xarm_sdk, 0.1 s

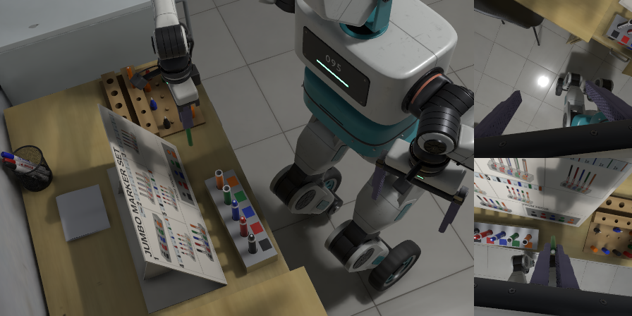R 434 -173 235, 0 -1 -100, -27 -96 1, 11. L 249 330 306, 0 0 -100, 33 -94 0, 128. Base. Camera 820 625 1398, -30 -46 -84, -79 61 -6
right.set_servo_cartesian([433.5, -173.0, 235.0, 179.6, -0.2, -15.4])
right.set_gripper_position(72)
left.set_servo_cartesian([248.8, 330.2, 305.8, 179.9, -0.1, 19.3])
left.set_gripper_position(850)
base.move(0.0, 0.0, 0.0)

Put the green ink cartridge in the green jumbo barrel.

right.set_servo_cartesian([433.3, -121.5, 236.2, 180.0, -0.3, -14.7])
right.set_gripper_position(58)
left.set_servo_cartesian([248.7, 330.2, 305.7, 179.8, -0.1, 19.3])
base.move(0.0, 0.1, 0.0)
